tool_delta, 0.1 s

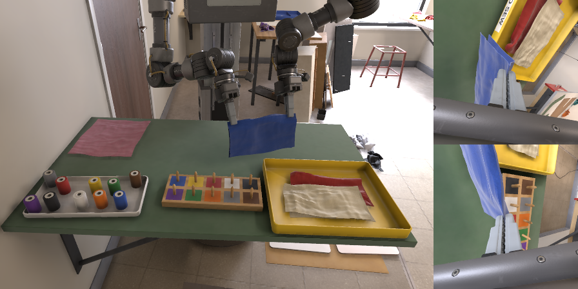R 61 472 848, 22 84 -50, 23 -54 -81, 2. L 263 471 906, 8 84 -54, 23 -54 -81, 2. Base. Camera 664, 1 55 83, 100 -1 0

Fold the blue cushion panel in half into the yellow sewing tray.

R498499499500500500498 L498501501500500500498 B503500506
